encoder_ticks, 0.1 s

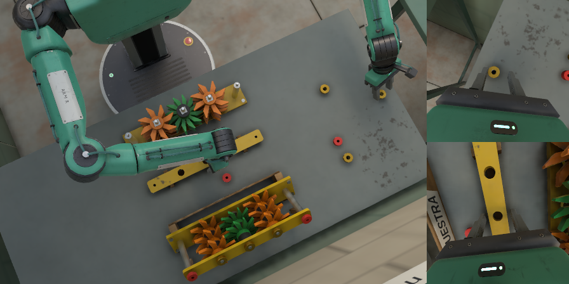R joints 92 8 -109 87 90 -86 -12, 561 5 29, 1 -25 -97, -100 -1 0, 57. L joints 103 80 -121 91 75 -46 -147, 605 633 56, 48 13 -87, 25 -97 -1, 47. Torso joints 628. Base. Camera 712 -60 1367, -14 8 -99, 43 90 1
3092,2136,813,3033,3069,1070,1917,57,3223,2962,675,3081,2899,1524,376,47,628,0,0,2048

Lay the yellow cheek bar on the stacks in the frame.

3092,2135,813,3032,3068,1069,1917,17,3223,2962,675,3081,2899,1524,376,47,628,0,0,2048
